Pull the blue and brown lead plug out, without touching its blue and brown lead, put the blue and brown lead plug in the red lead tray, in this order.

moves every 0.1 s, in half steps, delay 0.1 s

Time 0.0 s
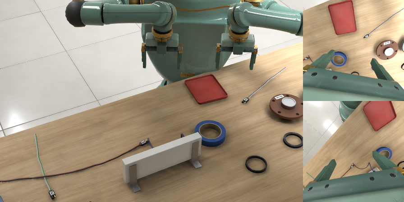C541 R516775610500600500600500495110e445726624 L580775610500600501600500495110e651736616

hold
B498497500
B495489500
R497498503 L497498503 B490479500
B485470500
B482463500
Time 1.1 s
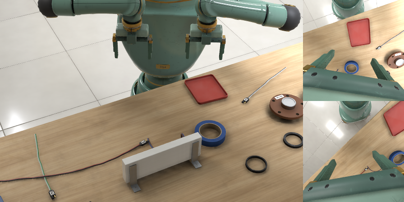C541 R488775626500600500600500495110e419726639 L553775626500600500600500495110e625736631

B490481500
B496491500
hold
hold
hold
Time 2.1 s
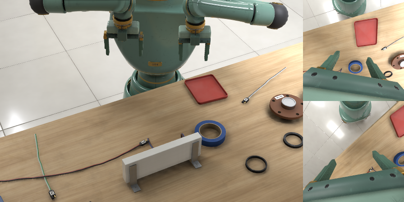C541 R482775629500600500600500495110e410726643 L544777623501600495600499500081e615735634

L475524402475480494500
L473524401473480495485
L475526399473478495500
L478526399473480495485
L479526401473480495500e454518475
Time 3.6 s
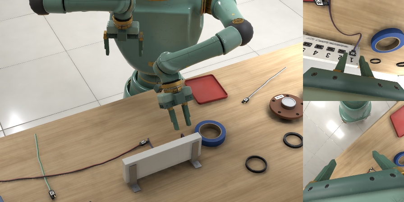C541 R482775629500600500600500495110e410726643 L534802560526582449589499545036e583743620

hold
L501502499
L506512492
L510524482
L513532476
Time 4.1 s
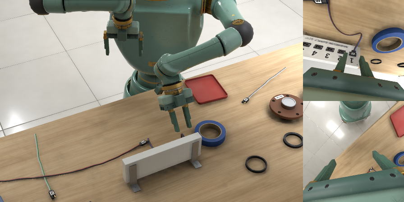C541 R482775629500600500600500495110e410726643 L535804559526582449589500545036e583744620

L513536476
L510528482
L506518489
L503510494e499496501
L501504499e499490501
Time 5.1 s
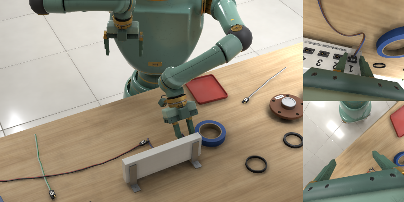C541 R482775629500600500600500495110e410726643 L538812553525582448589501545031e583749619

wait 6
L500498503
hold
hold
L496498507
L494498511
L490498518
L488496525
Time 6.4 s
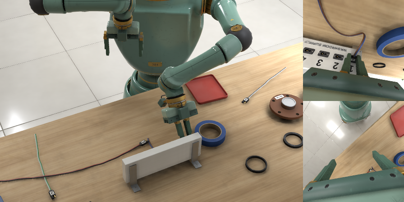C541 R482775629500600500600500495110e411726643 L538812553526581448589500545016e583749619

L485496534
L482496539
L485490531
L488484522
L491464517500498500500
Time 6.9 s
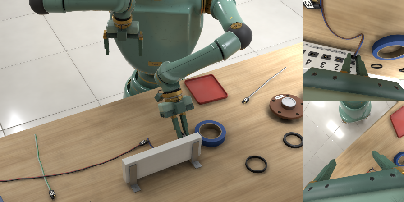C541 R482775629500600500600500495110e410726644 L534811560526582448589500545016e583747619

L496440513500494500500
L500420508500482500500
L506410509500468500500
L511408517501464499500
L515408527501462499500
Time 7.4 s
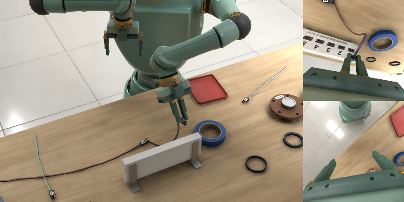C541 R482775629500600500600500495110e411726643 L534794563532582452582501557016e580736621

L521412541500462500500
L522422548499464499500
L522436546500470497500
L519456537501478499500
L512478521500486500500
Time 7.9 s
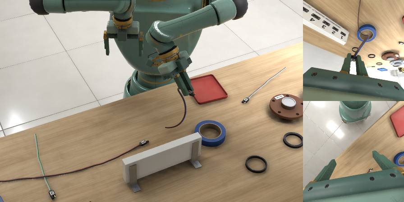C541 R482775629500600500600500495110e411726643 L539772573546582465560501580016e576720627

hold
hold
hold
L500498503
hold
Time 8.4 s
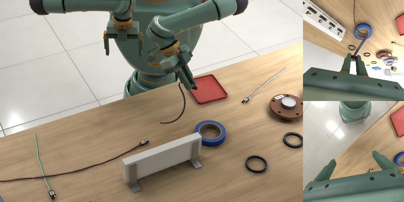C541 R482775629500600500600500495110e410726643 L540769576548582468555501584016e577717628

hold
hold
hold
hold
hold
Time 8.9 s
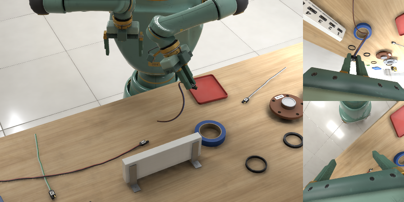C541 R482775629500600500600500495110e410726643 L540769576548582468555501584016e577717628

hold
hold
hold
hold
hold
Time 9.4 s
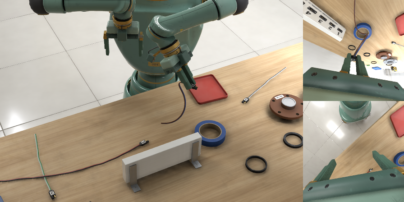C541 R482775629500600500600500495110e410726643 L540769576548582468555501584016e577717628

hold
hold
hold
hold
L501500504
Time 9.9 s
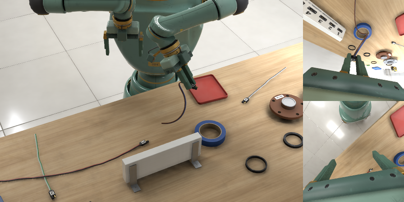C541 R482775629500600500600500495110e410726643 L540769576548582468555501584016e577717628

L501508518501494501500
L501518535500484506500e511512495
L502532554501476510500e521522490
L507542568503468511500
L510546574501466510500
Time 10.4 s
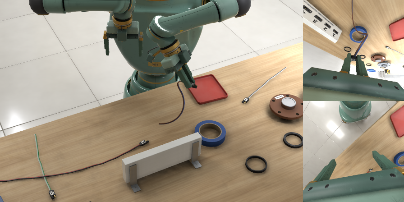C541 R482775629500600500600500495110e410726643 L540773583548584473546503589016e580720627

L510550574500466511500
L512550572501466513500
L516550571503466514500
L520552570503464511500
L520554567503464511500e544562494
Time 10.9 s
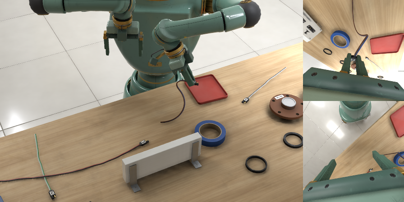C541 R482775629500600500600500495110e410726643 L544787603544589488515506599016e590729625

L522554565501466513500e548568498
L526554564501466513500e552564505
L527556563501466513500e554556512
L526554561501466513500e549560516
L526554561503466511500
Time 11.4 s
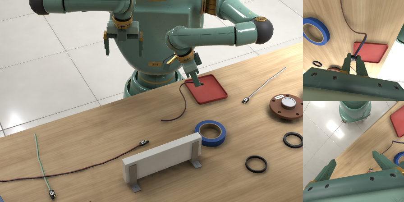C541 R482775629500600500600500495110e410726643 L550802620535594502481505598016e603746625

L526554558503466511500
L525548548501470510500
L523540541500476508500
L519532534500482506500
L515526524500488506500
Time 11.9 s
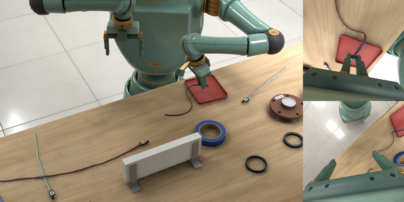C541 R482775629500600500600500495110e410726643 L558816635523597512453501588016e617762633

L511522514500494503500
L507518510
L503514506
L503508503
L501504501
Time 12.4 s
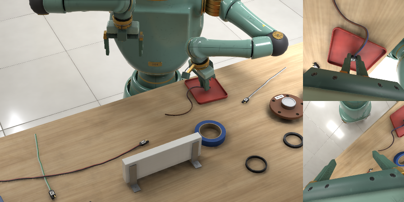C541 R482775629500600500600500495110e410726643 L560822639520597513448500586016e621767637

hold
hold
hold
L500498500500500500534
hold
hold
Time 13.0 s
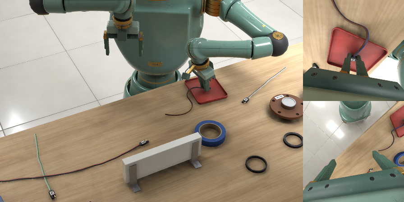C541 R482775629500600500600500495110e410726643 L560823639520597513448500586027e621767637

hold
L500490503
L500474503
L500454500
L500434500
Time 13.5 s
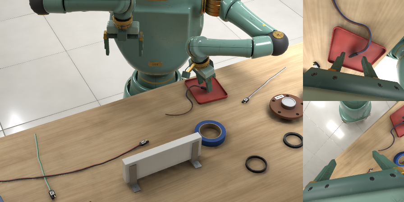C541 R482775629500600500600500495110e410726643 L560820639520597513448500586050e621766637

L496422499
L486420494
L472424485
L461432477
L459444475
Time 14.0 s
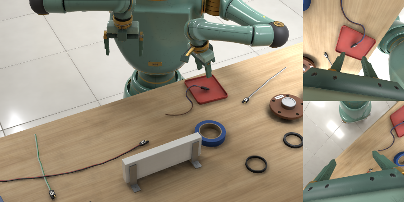C541 R482775629500600500600500495110e411726643 L557800637520597512448500586050e618754633

L466458480
L479474490
L492490497
hold
hold
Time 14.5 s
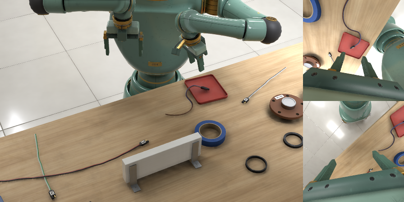C541 R482775629500600500600500495110e411726643 L550790633520597513448500585050e610747629

hold
hold
hold
hold
hold
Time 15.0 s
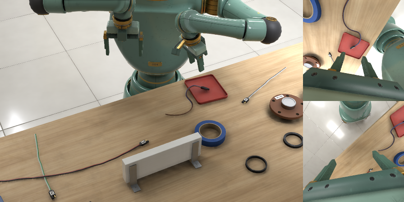C541 R482775629500600500600500495110e410726643 L550790633520597513448500586050e610747629

hold
hold
hold
hold
hold
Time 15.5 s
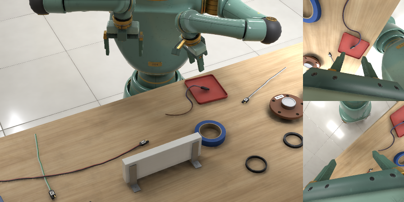C541 R482775629500600500600500495110e410726643 L550790633520597513448500586050e610747629

done
